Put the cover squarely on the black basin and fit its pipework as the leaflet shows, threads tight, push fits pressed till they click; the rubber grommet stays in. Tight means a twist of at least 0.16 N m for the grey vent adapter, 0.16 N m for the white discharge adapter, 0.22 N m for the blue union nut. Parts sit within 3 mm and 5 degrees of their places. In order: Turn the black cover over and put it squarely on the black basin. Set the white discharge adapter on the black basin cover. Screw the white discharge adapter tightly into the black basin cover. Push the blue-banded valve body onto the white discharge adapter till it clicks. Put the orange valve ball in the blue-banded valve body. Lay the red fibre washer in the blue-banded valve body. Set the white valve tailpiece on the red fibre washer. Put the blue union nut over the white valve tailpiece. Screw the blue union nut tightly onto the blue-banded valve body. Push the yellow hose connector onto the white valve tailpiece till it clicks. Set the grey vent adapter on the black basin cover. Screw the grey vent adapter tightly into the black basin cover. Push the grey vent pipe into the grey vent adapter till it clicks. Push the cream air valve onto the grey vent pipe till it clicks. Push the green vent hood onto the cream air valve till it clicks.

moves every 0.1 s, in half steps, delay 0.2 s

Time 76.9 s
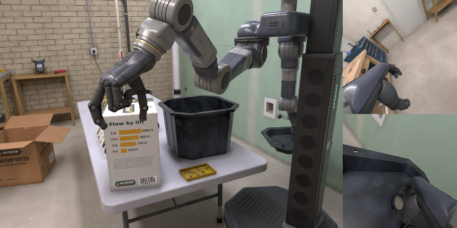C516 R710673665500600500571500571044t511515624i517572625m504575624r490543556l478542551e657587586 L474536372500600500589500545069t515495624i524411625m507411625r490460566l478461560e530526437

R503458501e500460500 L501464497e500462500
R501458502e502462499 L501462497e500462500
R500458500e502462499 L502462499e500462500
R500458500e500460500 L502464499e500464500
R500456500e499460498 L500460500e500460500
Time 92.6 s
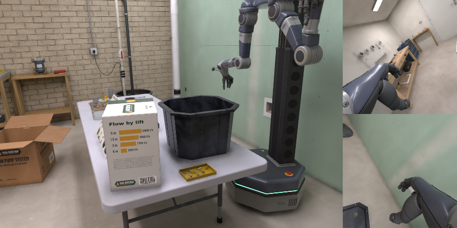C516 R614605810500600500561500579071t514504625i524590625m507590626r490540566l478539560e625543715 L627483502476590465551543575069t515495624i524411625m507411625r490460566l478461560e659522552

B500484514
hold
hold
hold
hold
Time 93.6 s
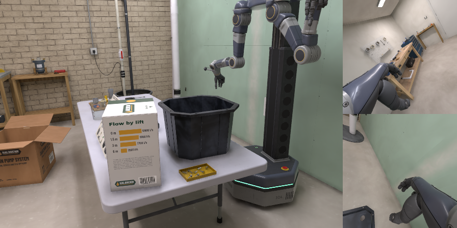C516 R600605819500600500555500583071t514504625i524590625m507590626r490540566l478539560e618543725 L636483512479591463545542578069t515495624i524411625m507411625r490460566l478461560e665522565

R500520500e500522500 L501520502e500520500
R500526500e500526500 L501524502e502526499
R500532500e500534500 L501530502e501532497
R500538500e500540500 L501536502e499538498
R501544502e500540500 L502542499e498542501
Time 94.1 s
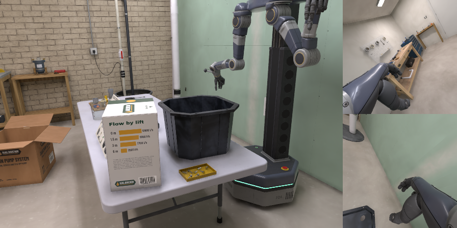C516 R600609819500600500555500583071t514504625i524590625m507590626r490540566l478539560e618547725 L636488512479591463545542578069t515495624i524411625m507411625r490460566l478461560e665527566

R501548502e499540503 L502548499e498548508
R501548502e498540501 L501548502e498548508
R500544500e500540500 L501544502e498544504
R500540500e500540500 L501538502e500540500
R502538499e500540500 L501536502e502538499
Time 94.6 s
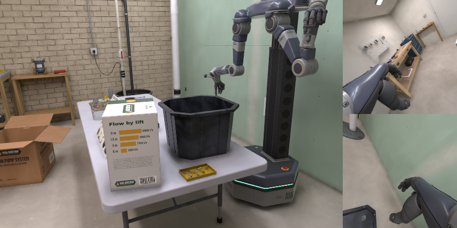C516 R601622819500600500555500583071t514504625i524590625m507590626r490540566l478539560e618558725 L636500512479591463545542578069t515495624i524411625m507411625r490460566l478461560e664539567

R500538500e500540500 L501538502e502538499
R500540500e500540500 L500540500e500540500
R501542502e500540500 L500540500e498542501
R501540502e500540500 L501538502e499540498
R501540502e500540500 L503540501e500540500
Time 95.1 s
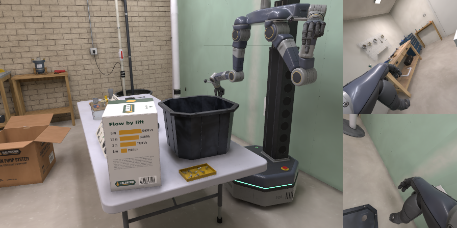C516 R600633819500600500555500583071t514504625i524590625m507590626r490540566l478539560e618570725 L636511512479591463545542578069t515495624i524411625m507411625r490460566l478461560e664550567

R500538500e500540500 L502538499e500540500
R500538500e500540500 L500538500e502538499
R500540500e500540500 L501540502e500540500
R500540500e500540500 L501540502e500540500
R500540500e500540500 L501538502e499538498
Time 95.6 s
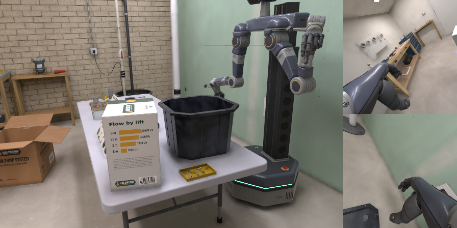C516 R600644819500600500555500583071t514504625i524590625m507590626r490540566l478539560e618581725 L636523512479591463545542578069t515495624i524411625m507411625r490460566l478461560e664561567

R500538500e500540500 L501536502e501538497
R503542501e500540500 L502540499e501542502
R503542501e500540500 L502542499e501542502
R500540500e500540500 L501540502e500540500
R500538500e500540500 L501536502e499538498
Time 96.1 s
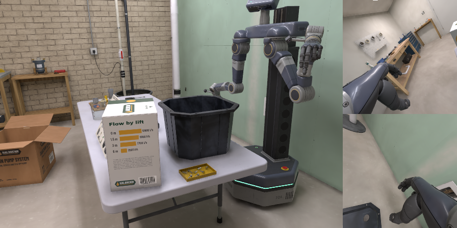C516 R600656819500600500555500583071t514504625i524590625m507590626r490540566l478539560e618592725 L636534512479590463545543578069t515495624i524411625m507411625r490460566l478461560e664573567

R500538500e500540500 L501536502e501538497
R500540500e500540500 L500540500e500542500
R500540500e500540500 L500540500e500540500
R501542502e500540500 L501542502e498542501
R501540502e500540500 L501538502e500540500
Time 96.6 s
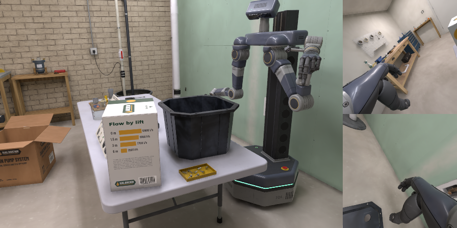C516 R600667819500600500555500583071t514504625i524590625m507590626r490540566l478539560e618603725 L636545512479591463545543578069t515495624i524411625m507411625r490460566l478461560e664584567

R500540500e500540500 L501538502e500540500
R500540500e500540500 L502540499e500540500
R500540500e500540500 L502542499e500542500
R500540500e500540500 L501538502e502540499
R500538500e500540500 L501536502e502538499
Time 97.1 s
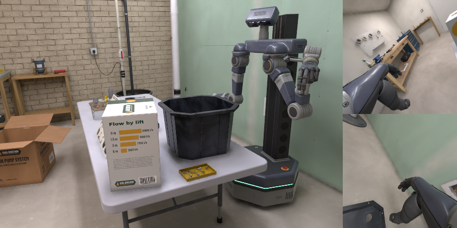C516 R600678819500600500555500583071t514504625i524590625m507590626r490540566l478539560e618614725 L636556512479591463545542578069t515495624i524411625m507411625r490460566l478461560e664595567

R500540500e500540500 L500538500e500540500
R501540502e500540500 L500540500e500540500
R501538502e500540500 L501540502e500540500
R500538500e500540500 L501538502e500540500
R502540499e500540500 L503538501e500540500
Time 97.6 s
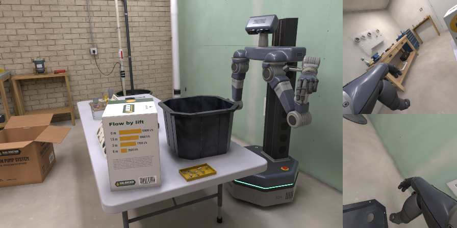C516 R600689819500600500555500583071t514504625i524590625m507590626r490540566l478539560e618626725 L636567512479591463545542578069t515495624i524411625m507411625r490460566l478461560e664606567

R502542499e500540500 L502540499e500540500
R500538500e500540500 L500538500e501538497
R500532500e500540500 L500532500e502534492
R500526500e502538499 L501524502e504526491
R500520500e500526500 L501518502e503520493
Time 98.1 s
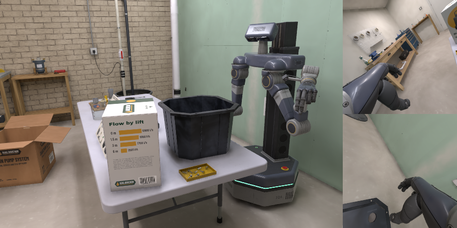C516 R601700819500600500555500583071t514504625i524590625m507590626r490540566l478539560e618637725 L636578512479591463545542578069t515495624i524411625m507411625r490460566l478461560e664617567

R501512502e500514500 L501512502e500512500
L500506500
R500502500
hold
hold
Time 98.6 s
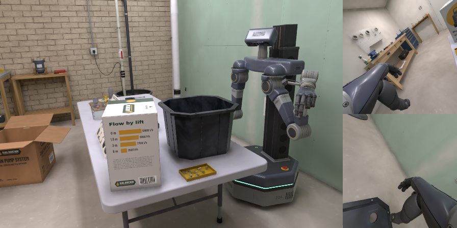C516 R601705819500600500555500583071t514504625i524590625m507590626r490540566l478539560e618643725 L636583512479591463545543578069t515495624i524411625m507411625r490460566l478461560e665622565

hold
R500506500 L501504502
R500516500e500514500 L501514502e500514500
R501526502e500530500 L503526501e501528497
R500536500e500540500 L502536499e501538497
R500546500e500540500 L500544500e499544503
